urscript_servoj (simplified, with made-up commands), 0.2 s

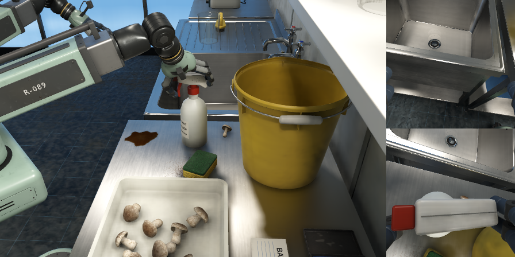R joints 20 104 38 22 -77 10, 599 -272 1094, 54 20 -82, 76 -53 37, 86, tips 0 -52 145, 12 51 147, -12 50 147. L joints 24 100 54 45 -80 28, 611 236 1103, 55 -51 -66, -63 -77 7, 126, tips 0 75 145, 12 -74 147, -12 -74 147. Torso joints 674. Camera 22 -968 1535, 54 65 -54, 76 -65 -3
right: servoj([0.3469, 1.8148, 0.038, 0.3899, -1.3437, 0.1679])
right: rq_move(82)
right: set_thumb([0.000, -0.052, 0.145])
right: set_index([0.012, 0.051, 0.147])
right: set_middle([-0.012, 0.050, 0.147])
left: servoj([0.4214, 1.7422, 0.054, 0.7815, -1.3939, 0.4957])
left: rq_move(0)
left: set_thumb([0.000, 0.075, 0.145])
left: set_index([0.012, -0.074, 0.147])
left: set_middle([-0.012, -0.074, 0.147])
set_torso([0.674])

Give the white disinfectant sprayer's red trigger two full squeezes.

right: rq_move(86)
right: set_thumb([0.000, -0.054, 0.145])
right: set_index([0.012, 0.047, 0.147])
right: set_middle([-0.012, 0.047, 0.147])
